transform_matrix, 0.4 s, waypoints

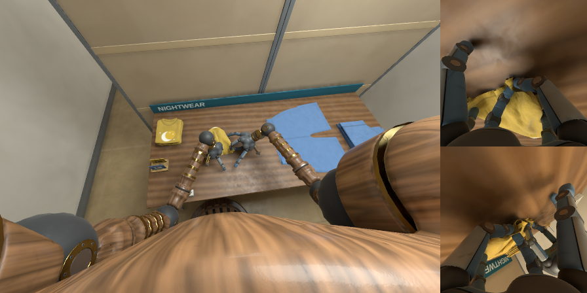R 523 -166 45, 0 71 -71, 0 71 71, 0, tips 0 -12 176, 124 0 174, 0 8 173, -115 0 177. L 507 -49 18, 6 -16 -99, -34 93 -17, 0, tips 0 11 176, 115 0 177, 0 -8 174, -116 0 177. Base. Camera 97 -13 969, 44 -7 -89, -16 -99 0
right matrix: -1.000 0.000 0.005 0.523 0.003 0.707 0.707 -0.166 -0.004 0.707 -0.707 0.045; gripper: 0.000; thumb: 0.000 -0.012 0.176; index: 0.124 0.000 0.174; middle: 0.000 0.008 0.173; ring: -0.115 0.000 0.177
left matrix: -0.939 -0.338 0.059 0.507 -0.343 0.925 -0.161 -0.049 0.000 -0.172 -0.985 0.018; gripper: 0.000; thumb: 0.000 0.011 0.176; index: 0.115 0.000 0.177; middle: 0.000 -0.008 0.174; ring: -0.116 0.000 0.177
base: 0.000 0.000 0.000

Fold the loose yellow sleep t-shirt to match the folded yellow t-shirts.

right matrix: -1.000 0.000 0.005 0.523 0.003 0.707 0.707 -0.166 -0.004 0.707 -0.707 0.048; thumb: 0.000 0.010 0.160; index: 0.129 0.000 0.171; middle: 0.000 -0.020 0.152
left matrix: -0.942 -0.329 0.063 0.508 -0.335 0.924 -0.183 -0.049 0.002 -0.194 -0.981 0.018; thumb: 0.000 -0.012 0.160; index: 0.116 0.000 0.177; middle: 0.000 0.021 0.151; ring: -0.115 0.000 0.177
